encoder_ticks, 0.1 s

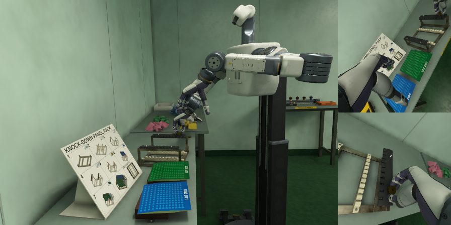R joints 23 48 -63 127 7 -106 111, 388 -244 952, 0 1 -100, 66 -75 -1, 18, tips 15 29 124, 23 64 125, 6 61 125, -10 43 56, -22 42 51. L joints 55 77 -51 116 95 -61 -17, 476 295 1174, 0 0 -100, -64 77 0, 96, tips 15 12 123, 21 -106 124, 4 -106 125, -13 -107 122, -28 -104 102. Torso joints 871. Base. Camera 816 1234 1336, -24 -96 -16, -97 25 -5
2308,2599,1336,3494,2132,844,3310,18,15,29,124,23,64,125,6,61,125,-10,43,56,-22,42,51,2668,2927,1472,3364,3134,1350,1859,96,15,12,123,21,-106,124,4,-106,125,-13,-107,122,-28,-104,102,871,0,0,2048

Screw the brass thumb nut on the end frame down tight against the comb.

2311,2583,1340,3483,2136,814,3329,3,18,43,120,23,58,123,6,59,124,-10,43,56,-21,42,51,2669,2926,1473,3365,3133,1349,1861,96,15,12,123,21,-106,124,4,-106,125,-13,-107,122,-28,-104,102,871,0,0,2048
